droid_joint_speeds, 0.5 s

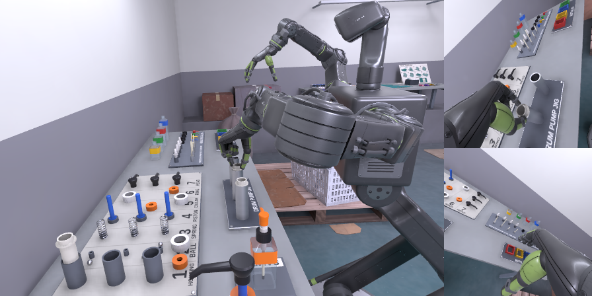R joints 21 118 23 113 116 -84 31, 328 -344 334, 0 0 -100, 100 0 0, 96, tips 15 -12 123, 21 106 124, 4 106 125, -13 107 122, -28 104 102. L joints 110 50 -96 132 76 -65 57, 393 94 120, 0 -2 -100, -86 52 -1, 12, tips 15 -28 124, 15 -66 125, 6 -45 65, -10 -42 58, -21 -41 53. Torso joints 342. Base. Camera 313 822 413, 16 -94 -31, -99 -15 -4

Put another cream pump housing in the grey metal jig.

[0.00, 0.00, 0.00, 0.00, 0.00, 0.00, 0.00, 0.00, 0.000, 0.000, 0.000, 0.000, 0.000, 0.000, 0.000, 0.000, 0.000, 0.000, 0.000, 0.000, 0.000, 0.000, 0.000, -0.01, 0.01, -0.01, 0.00, -0.01, 0.01, 0.00, 0.90, -0.004, 0.014, 0.003, -0.002, -0.013, 0.005, 0.000, 0.000, 0.000, 0.000, 0.000, 0.000, 0.000, 0.000, 0.000, 0.000, 0.000, 0.000, 0.000]
